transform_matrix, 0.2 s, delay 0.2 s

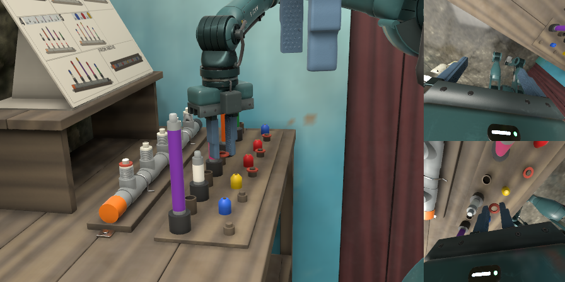R 426 -194 94, 0 0 -100, -88 -48 0, 23. L 368 224 321, 0 0 -100, 0 -100 0, 110. Base. Camera 453 629 365, -1 -96 -29, -100 2 -4
right matrix: 0.476 -0.879 -0.002 0.426 -0.879 -0.476 0.001 -0.194 -0.002 0.001 -1.000 0.094; gripper: 0.023
left matrix: 1.000 0.001 0.002 0.368 0.001 -1.000 0.000 0.224 0.002 0.000 -1.000 0.321; gripper: 0.110
base: 0.000 0.000 0.000

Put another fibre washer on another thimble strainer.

right matrix: 0.477 -0.879 -0.003 0.502 -0.879 -0.477 -0.002 -0.237 0.000 0.004 -1.000 0.138; gripper: 0.022
